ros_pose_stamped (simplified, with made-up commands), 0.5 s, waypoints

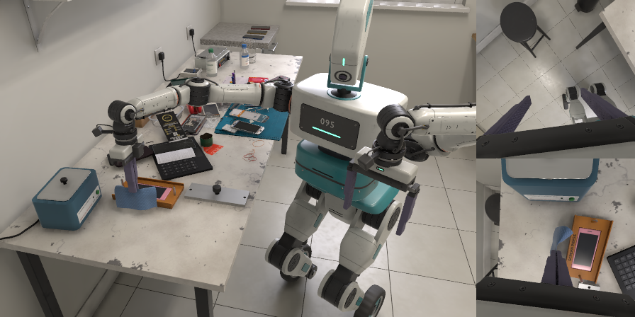R 608 -403 101, 6 4 -100, -87 -49 -7, 2. L 351 267 210, 0 0 -100, 0 -100 0, 128. Base. Camera 1107 525 854, -61 -57 -54, -68 73 -1
right_pose: {position: {x: 0.6079, y: -0.4028, z: 0.1009}, orientation: {x: -0.862, y: 0.505, z: -0.017, w: 0.032}}
right_gripper: {position: 0.0019}
left_pose: {position: {x: 0.3507, y: 0.2672, z: 0.2100}, orientation: {x: 1.000, y: 0.001, z: 0.001, w: 0.000}}
left_gripper: {position: 0.1280}
base: {forward: 0.0000, left: 0.0000, turn_left: 0.000}

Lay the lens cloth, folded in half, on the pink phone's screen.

right_pose: {position: {x: 0.5398, y: -0.4464, z: 0.0644}, orientation: {x: -0.861, y: 0.508, z: -0.016, w: 0.031}}
right_gripper: {position: 0.0000}
left_pose: {position: {x: 0.3506, y: 0.2670, z: 0.2101}, orientation: {x: 1.000, y: 0.001, z: 0.000, w: 0.000}}
base: {forward: 0.0001, left: 0.0000, turn_left: 0.000}
